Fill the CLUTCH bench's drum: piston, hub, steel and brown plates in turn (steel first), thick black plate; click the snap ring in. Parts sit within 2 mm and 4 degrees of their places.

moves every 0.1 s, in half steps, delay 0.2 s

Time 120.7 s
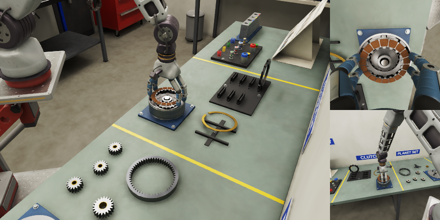C538 R500642454499600501416498554107t519438647i518561648m482561647r482438647e446502458

Rt500499500i500501500m500501500r500499500
hold
Rt500499500r500499500
Rt500499500i500501500m500501500r500499500
Rt500498500r500499500
Rt500498500i500502500
Rm500501500
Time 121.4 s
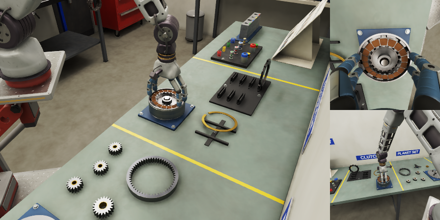C538 R500642454499600501416498554111t519436647i518563647m482564647r482435647e446502458

Ri500502500m500501500
Rm500502500
Rr500499500
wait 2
R502490501496498500500t500498500i500502500m500502500r500498500
R507478504489492499500
R523464517478484495500
R543462529466476491500
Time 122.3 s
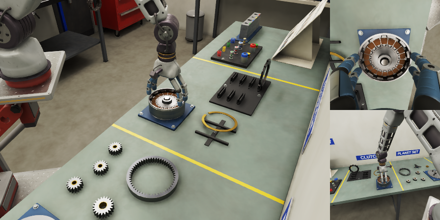C538 R500641454499600499415499553118t519433647i518567647m482568647r482433647e445502458

R564464545457470491500
R580472551452466488500
R587476554450464487500
R587476557450464487500
R588476555447464488500
